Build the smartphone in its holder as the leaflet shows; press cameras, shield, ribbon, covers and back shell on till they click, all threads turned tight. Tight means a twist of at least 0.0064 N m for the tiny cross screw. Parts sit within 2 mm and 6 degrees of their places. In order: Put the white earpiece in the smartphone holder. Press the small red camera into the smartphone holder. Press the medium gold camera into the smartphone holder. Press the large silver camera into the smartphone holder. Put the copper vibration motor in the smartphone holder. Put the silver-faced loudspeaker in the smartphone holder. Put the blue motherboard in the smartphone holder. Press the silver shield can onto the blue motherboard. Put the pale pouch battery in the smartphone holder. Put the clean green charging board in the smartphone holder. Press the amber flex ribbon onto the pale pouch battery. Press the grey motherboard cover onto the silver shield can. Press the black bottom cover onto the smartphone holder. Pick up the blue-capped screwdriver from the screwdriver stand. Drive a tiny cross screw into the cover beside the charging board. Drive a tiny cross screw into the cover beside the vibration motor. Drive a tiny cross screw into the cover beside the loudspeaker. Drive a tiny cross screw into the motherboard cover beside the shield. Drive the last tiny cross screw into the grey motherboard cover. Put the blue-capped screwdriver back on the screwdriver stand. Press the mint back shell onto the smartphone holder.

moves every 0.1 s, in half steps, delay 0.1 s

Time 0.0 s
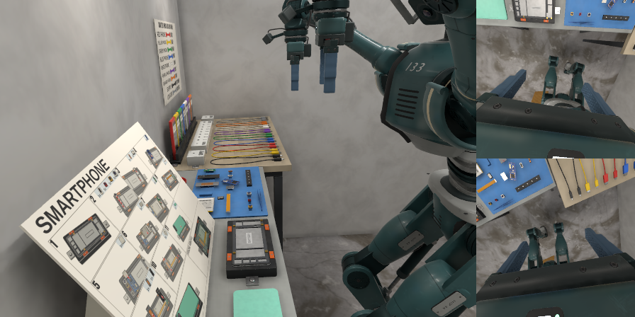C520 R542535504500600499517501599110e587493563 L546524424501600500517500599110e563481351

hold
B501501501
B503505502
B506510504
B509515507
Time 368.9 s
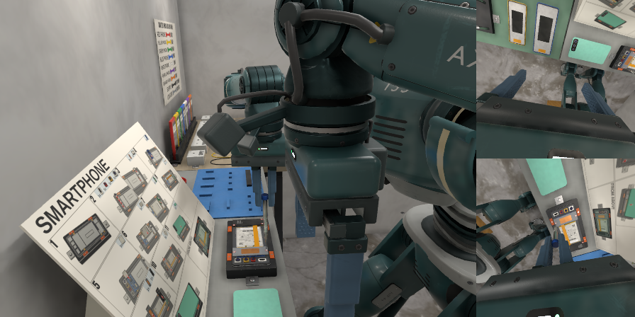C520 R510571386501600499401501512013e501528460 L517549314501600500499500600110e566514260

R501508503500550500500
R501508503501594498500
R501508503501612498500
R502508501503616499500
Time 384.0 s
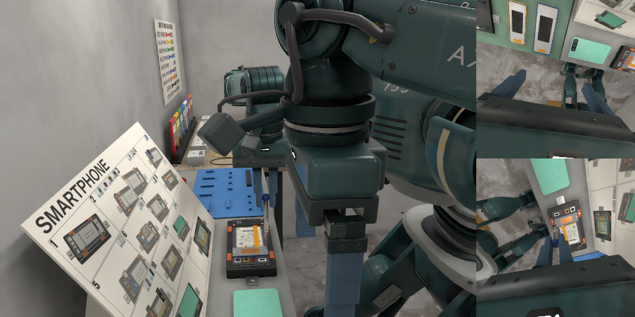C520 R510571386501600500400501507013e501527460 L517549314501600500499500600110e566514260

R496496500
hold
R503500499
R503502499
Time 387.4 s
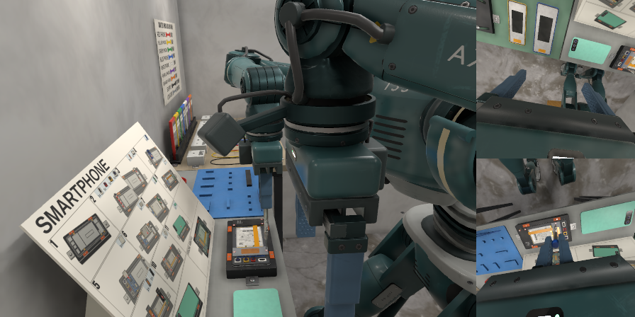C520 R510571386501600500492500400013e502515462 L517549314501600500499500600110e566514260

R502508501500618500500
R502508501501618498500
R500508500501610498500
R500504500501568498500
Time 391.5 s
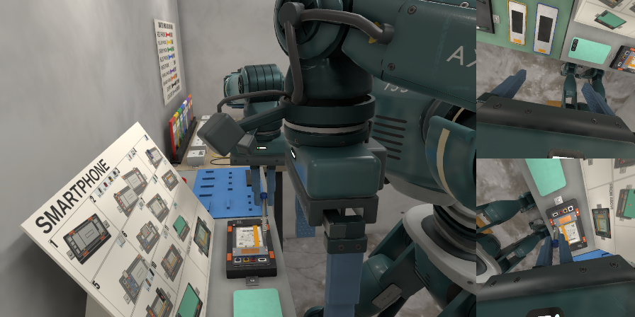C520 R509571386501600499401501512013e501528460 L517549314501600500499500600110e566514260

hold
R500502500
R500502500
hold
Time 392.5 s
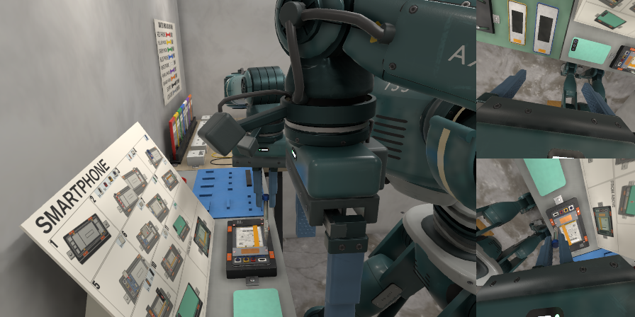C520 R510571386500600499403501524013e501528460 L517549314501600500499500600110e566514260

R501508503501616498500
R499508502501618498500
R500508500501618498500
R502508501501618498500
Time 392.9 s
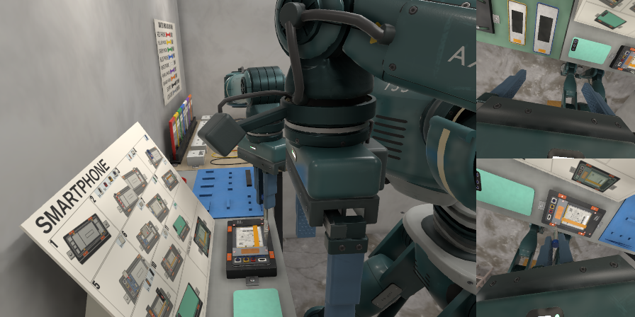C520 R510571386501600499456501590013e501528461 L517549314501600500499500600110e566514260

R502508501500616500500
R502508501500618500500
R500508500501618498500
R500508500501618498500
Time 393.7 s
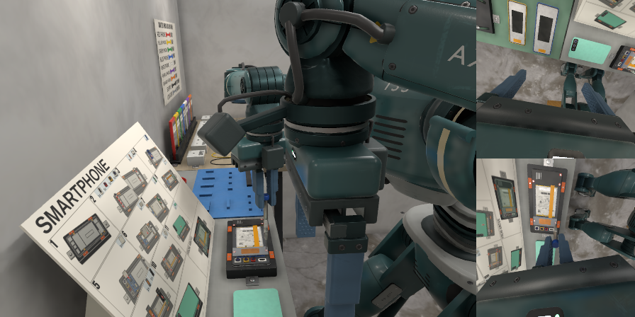C520 R510571386501600499597500524013e501525461 L517549314501600500499500600110e566514260

R500508500501618498500e500496500
R500508500501618498500e500498500
R502508501501618498500e501492498
R502508501501618498500e501492498
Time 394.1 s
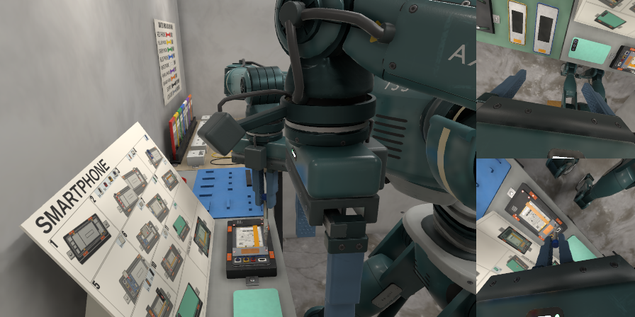C520 R510572386501600499580499440013e501523461 L517549314501600500499500600110e566514260

R502508501501616498500
R502508501501618498500
R502508501501618498500
R502508501501618498500
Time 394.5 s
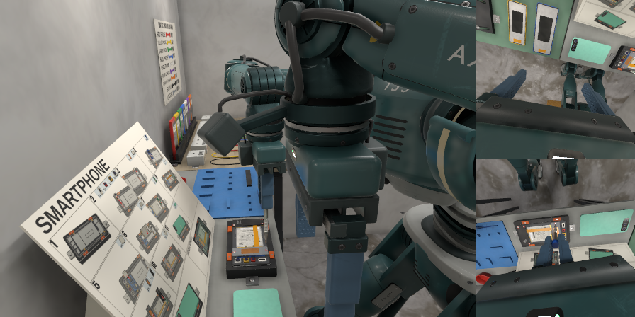C520 R510572386501600499503499400013e502520462 L517549314501600500499500600110e566514260

R502508501501618498500
R499508502501618498500
R499506502501610498500
R500502500503568499500
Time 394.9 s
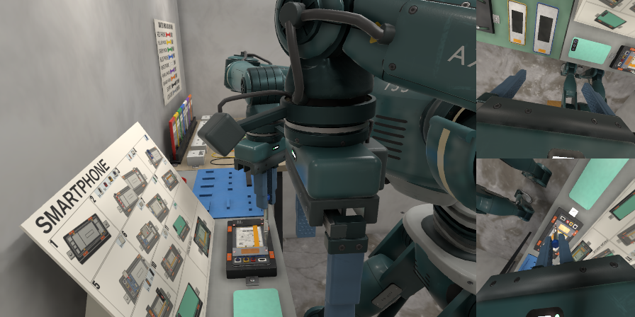C520 R510572386501600499424500435013e502518462 L517549314501600500499500600110e566514260

R500498500503524499500
R500490500
R500484500
R500488500
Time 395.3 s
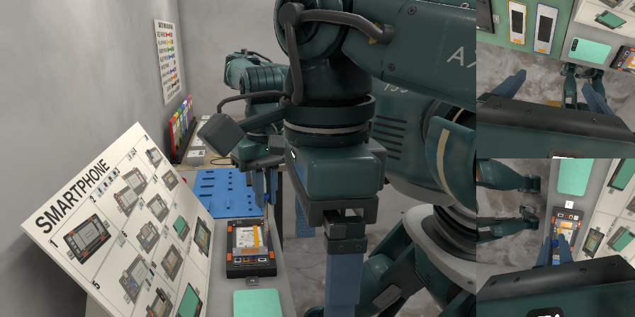C520 R510571386501600500408501461013e502516461 L517549314501600500499500600110e566514260

hold
hold
hold
R500500500500454500500
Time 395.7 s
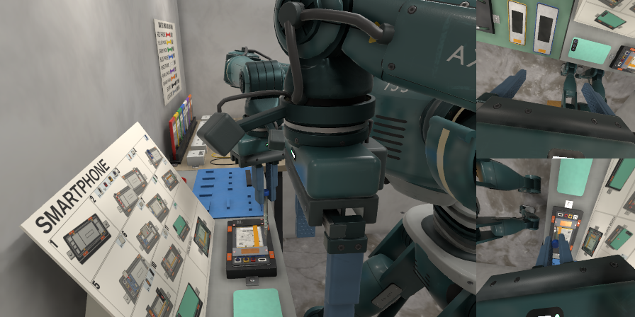C520 R510569386501600500408501461013e502515461 L517549314501600500499500600110e566514260

R500500500500408500500
R500500500500394500500
R500500500500392500500
R498500499500394500500
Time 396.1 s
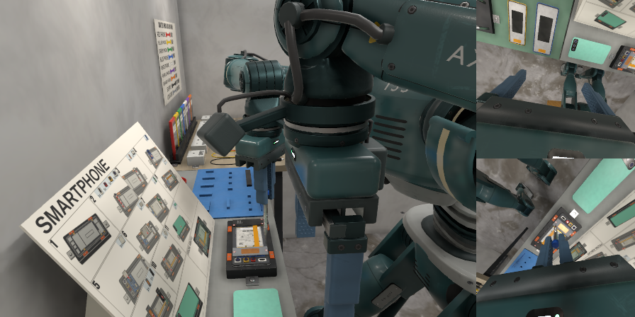C520 R510569386501600500442501418013e502517461 L517549314501600500499500600110e566514260

R498502499498394499500
R500502500498390499500
R500500500500390500500
R500500500500392500500
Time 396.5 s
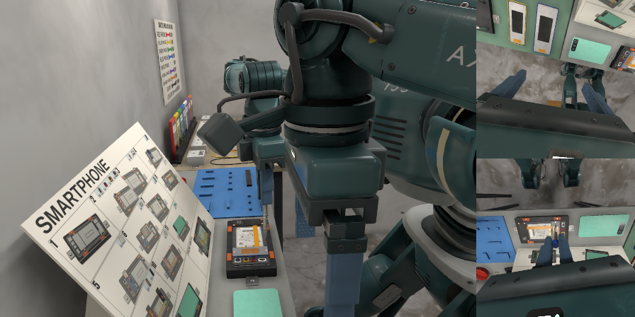C520 R510569386501600500521499402013e501521461 L517549314501600500499500600110e566514260

R500500500500392500500
R500500500500392500500
R500500500500390500500
R498500499498392499500
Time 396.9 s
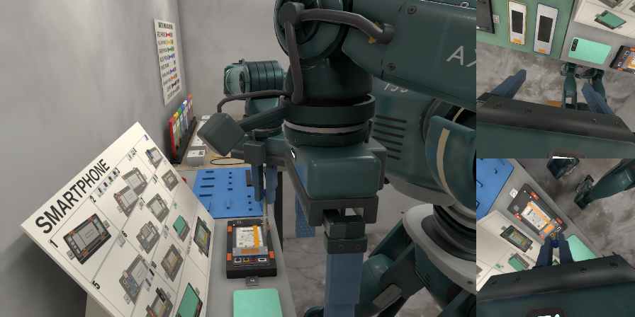C520 R510569386501600500586499449013e501523461 L517549314501600500499500600110e566514260

R498500499498392499500
R498500499500392500500
R500500500500392500500
R500500500500392500500
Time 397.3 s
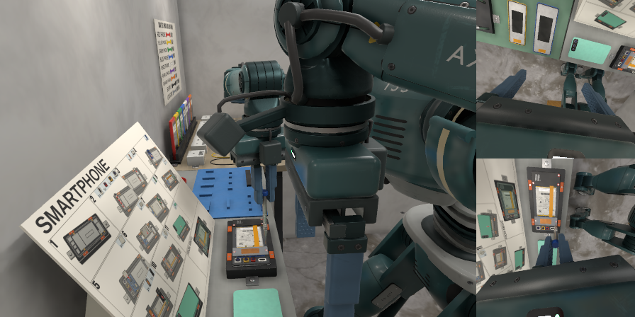C520 R510569386501600500592499539013e501525460 L517549314501600500499500600110e566514260

R500500500500390500500
R500500500500390500500
R500500500500392500500e502478501
R500500500500392500500
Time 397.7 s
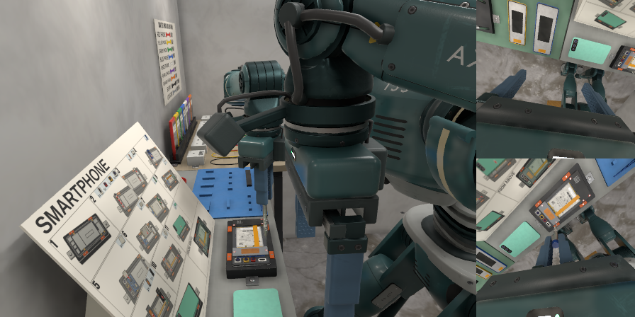C520 R510569386501600500543500590013e501527460 L517549314501600500499500600110e566514260

R500498500500392500500
R498500499500392500500e500500500
R498502499500392500500
R500504500500392500500
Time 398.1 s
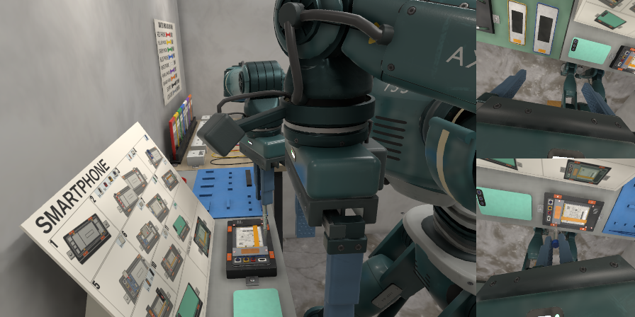C520 R509569386501600500453501588013e501524460 L517549314501600500499500600110e566514260

R500506500500392500500
R500506500500392500500
R500506500500398500500
R502506501502438501500
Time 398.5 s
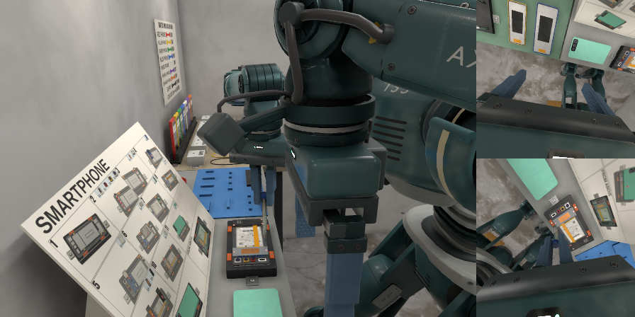C520 R509570386501600499403501525013e501527460 L517549314501600500499500600110e566515260

R504504500502480501500
R503504499500496500500
hold
R502502501
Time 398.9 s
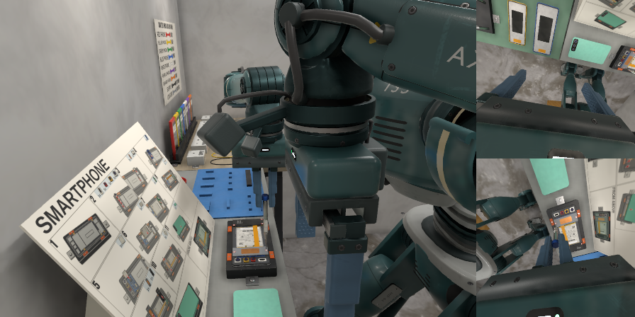C520 R510571386501600500400501507013e501528460 L517549314501600500499500600110e566515260

R502502501
R500502500
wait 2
R500506500
R502508501500508500500
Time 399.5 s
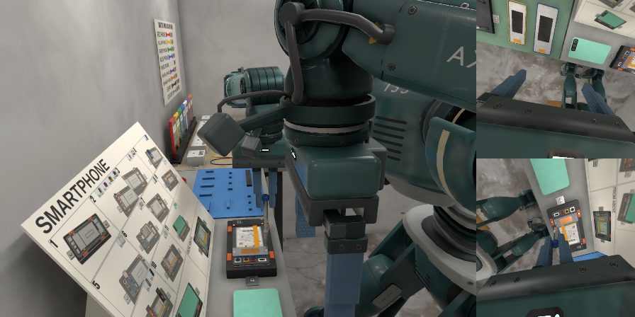C520 R510572386501600500400501507013e501528460 L517549314501600500499500600110e566515260

R501510503500548500500
R501510503500592500500
R501510503501612498500
R501510503501616498500
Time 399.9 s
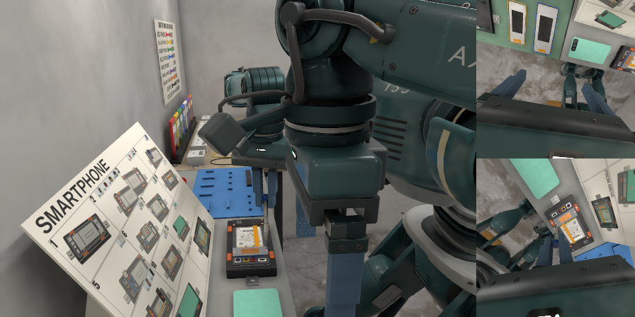C520 R510572386500600499409501541013e501527461 L517549314501600500499500600110e566515260

R501510503501614498500
R502510501501616498500
R502510501501616498500
R500510500501614498500
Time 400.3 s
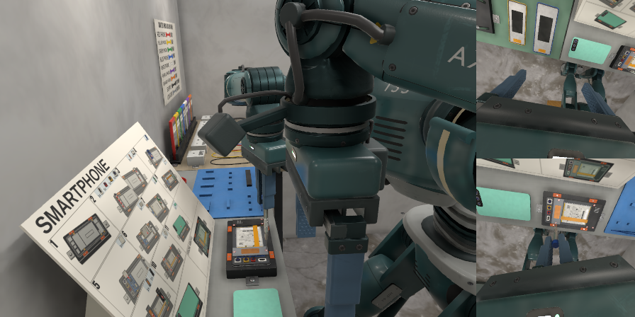C520 R510572386501600499474501596013e501526461 L517549314501600500499500600110e566515260

R499510502500614500500
R501510503500616500500
R502510501500616500500
R500510500501614498500
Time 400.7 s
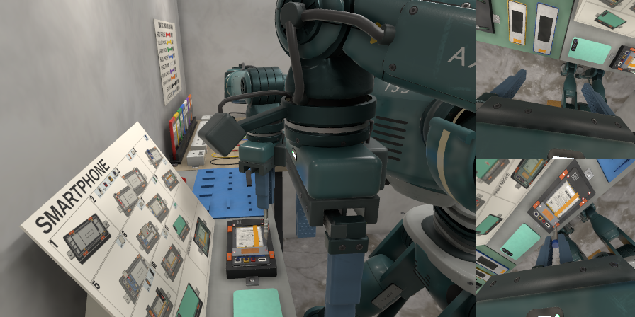C520 R510572386501600499547500588013e501525461 L517549314501600500499500600110e566515260

R500510500501616498500
R502510501501616498500
R502510501501616498500
R502508501501608498500
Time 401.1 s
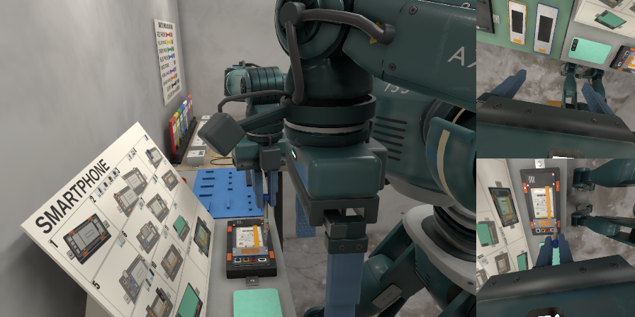C520 R510572386501600499600499509013e501524461 L517549314501600500499500600110e566515260

R500504500503568499500
R500498500
R500490500500504500500
R500484500
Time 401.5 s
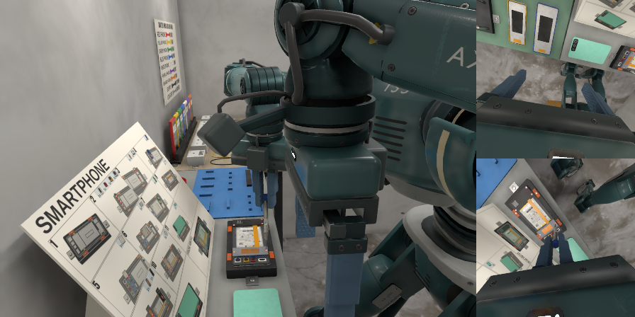C520 R510572386501600500591499459013e501522461 L517549314501600500499500600110e566515260

hold
hold
R500500500
hold
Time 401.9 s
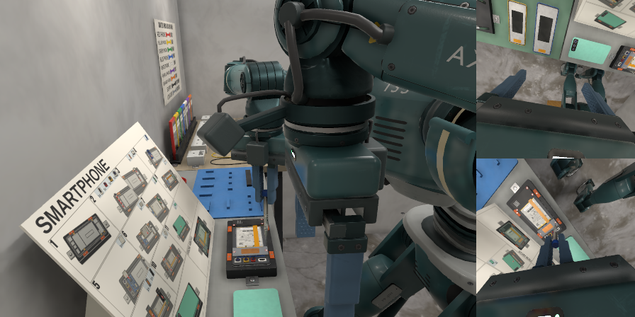C520 R510569386501600499591499459013e501521461 L517549314501600500499500600110e566515260

R500500500500492500500
R500500500500452500500
R498500499500408500500
R498500499500390500500
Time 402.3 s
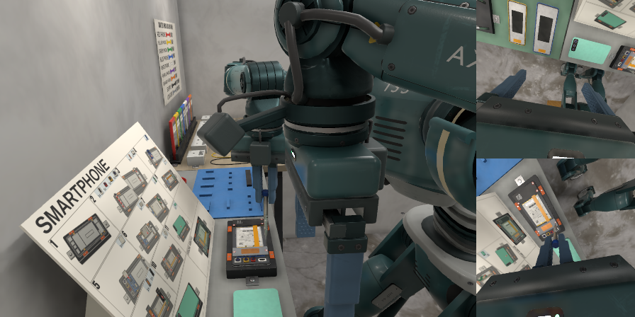C520 R510569386501600500597499474013e501522461 L517549314501600500499500600110e566514260

R498500499500386500500
R499500502500388500500e500502500
R499500502500388500500
R497500501500386500500
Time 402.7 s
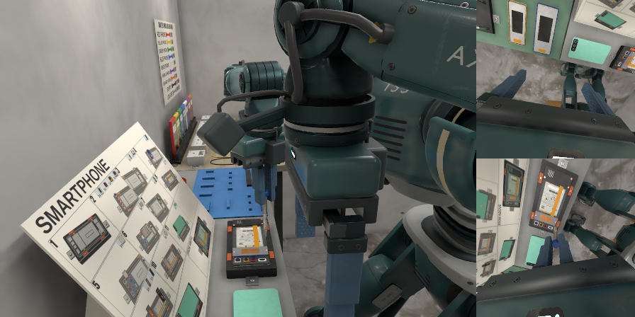C520 R510569386501600500577500564013e501524461 L517549314501600500499500600110e566514260

R498500499500386500500
R500500500500386500500
R500500500500388500500
R498500499500386500500
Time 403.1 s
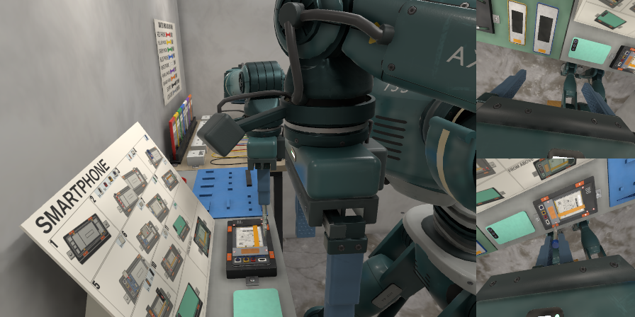C520 R510569386501600499500501600013e501525461 L517549314501600500499500600110e566514260

R498500499500386500500
R500504500500386500500e501488503
R499506502500386500500e502480501
R497506501502386501500
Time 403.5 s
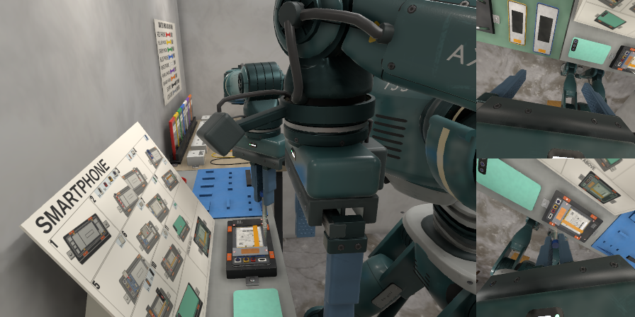C520 R509570386501600499423501564013e501526461 L517548314501600500499500600110e566514260

R498508499500394500500
R503506499500436500500
R504504500500478500500
R504502500
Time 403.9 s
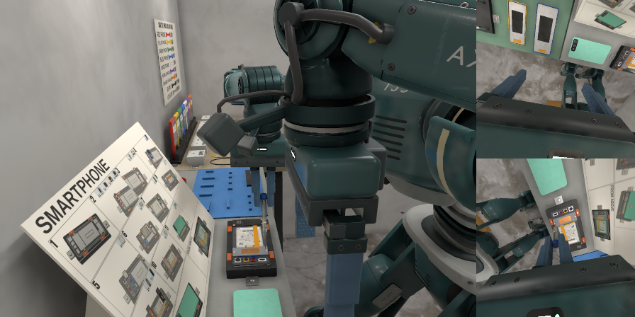C520 R509571386501600500400501508013e501526461 L517549314501600500499500600110e566514260

R502502501
R500502500
R500502500
R500502500
hold
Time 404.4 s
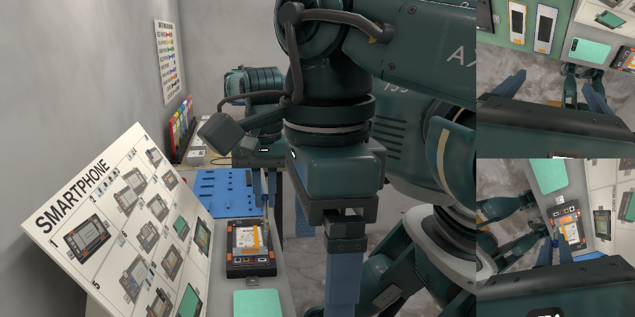C520 R510572386501600500400501508013e501526461 L517549314501600500499500600110e566514260

hold
R497498501
R496496500
hold
R503500499
R503502499
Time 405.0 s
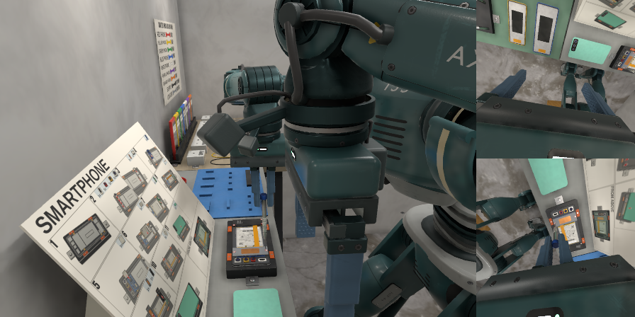C520 R509571386501600500400501508013e501526461 L517549314501600500499500600110e566514260

R502502501
R500504500
hold
R500502500
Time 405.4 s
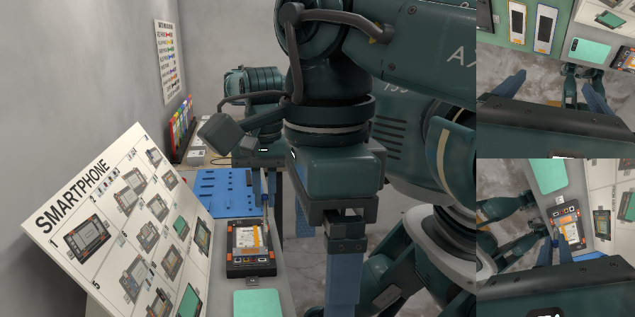C520 R510572386501600500400501508013e501526461 L517549314501600500499500600110e566514260

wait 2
R502506501
R502508501500508500500
R502510501500548500500
R502510501500590500500
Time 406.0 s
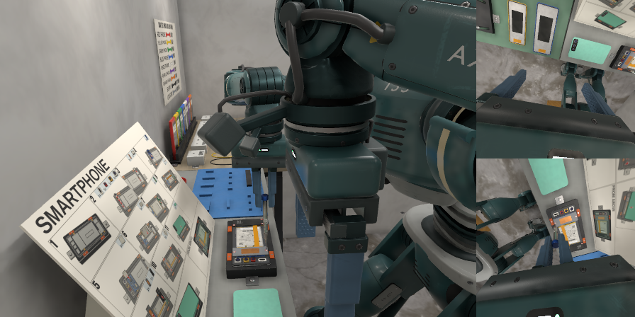C520 R510572386501600499401501510013e501526461 L517549314501600500499500600110e566514260

R502510501501610498500
R502510501501614498500e501490503
R502508501501616498500e501490503
R502508501500616500500
